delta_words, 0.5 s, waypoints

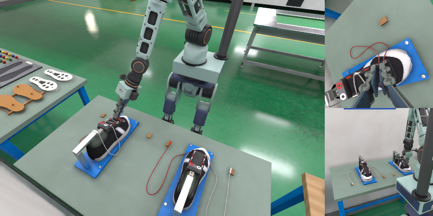R -214 584 542, -46 87 -18, 54 44 72, 5. Base. Camera 698, 1 71 71, 100 -2 0

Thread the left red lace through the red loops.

R right 13 down 6 near 16 tipnear 2 ccw 11 tipright 2 close 5
